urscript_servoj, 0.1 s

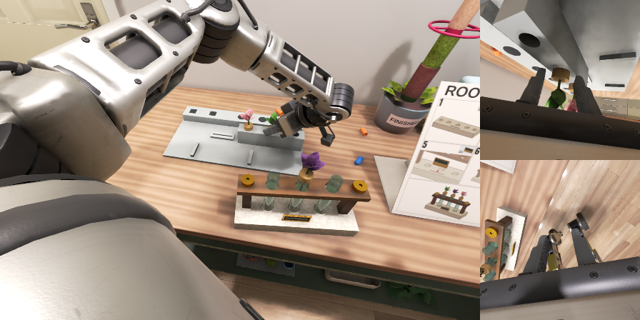R joints 117 42 -106 117 -71 83 91, 370 -140 231, 0 0 -100, -34 -94 0, 36. L joints 95 21 -127 76 -106 90 -39, 528 282 75, 9 68 -73, -99 12 0, 44. Torso joints 410. Base. Head 40 49. Camera 100 50 480, 50 42 -76, 64 -77 0
servoj([2.0425, 0.7304, -1.8489, 2.0460, -1.2390, 1.4549, 1.5892]) # right
rq_move(171) # right
servoj([1.6582, 0.3683, -2.2099, 1.3250, -1.8432, 1.5647, -0.6769]) # left
rq_move(152) # left
set_torso([0.410])
set_base([0.000, 0.000, 0.0000])
set_head([0.6971, 0.8556])

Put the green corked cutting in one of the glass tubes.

servoj([1.6597, 0.3685, -2.2096, 1.3261, -1.8424, 1.5656, -0.6771]) # left
rq_move(159) # left
